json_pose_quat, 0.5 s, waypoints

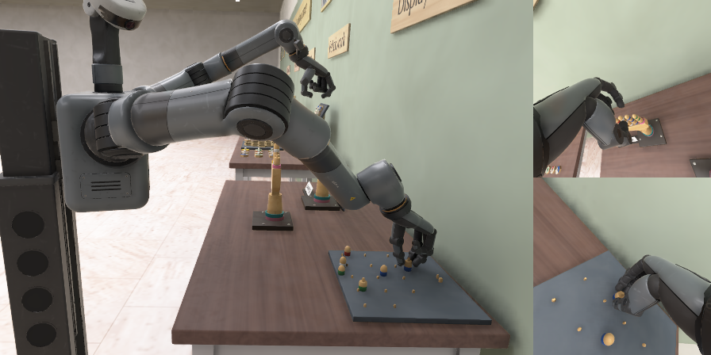R 689 -290 780, 0 1 -100, 100 -2 0, 14, tips 17 31 124, 25 61 125, 6 62 125, -13 40 66. L 658 196 1123, 0 0 -100, -100 -3 0, 14, tips 17 -25 107, 26 -68 110, 6 -44 75, -13 -40 67. Base. Camera 130 -974 1156, 29 93 -23, 96 -29 3
{"right": {"position": [0.689, -0.290, 0.780], "rotation": [0.004, -0.713, -0.701, -0.003], "gripper": 0.014, "thumb": [0.017, 0.031, 0.124], "index": [0.025, 0.061, 0.125], "middle": [0.006, 0.062, 0.125], "ring": [-0.013, 0.040, 0.066]}, "left": {"position": [0.658, 0.196, 1.123], "rotation": [0.000, -0.718, 0.696, 0.000], "gripper": 0.014, "thumb": [0.017, -0.025, 0.107], "index": [0.026, -0.068, 0.110], "middle": [0.006, -0.044, 0.075], "ring": [-0.013, -0.040, 0.067]}, "base": [0.000, 0.000, 0.000]}

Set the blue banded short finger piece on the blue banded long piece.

{"right": {"position": [0.690, -0.291, 0.773], "rotation": [0.002, -0.713, -0.701, -0.005], "gripper": 0.000, "thumb": [0.018, 0.040, 0.122], "index": [0.024, 0.053, 0.124], "middle": [0.006, 0.056, 0.123], "ring": [-0.013, 0.040, 0.065]}, "left": {"index": [0.026, -0.067, 0.109], "ring": [-0.013, -0.041, 0.066]}}
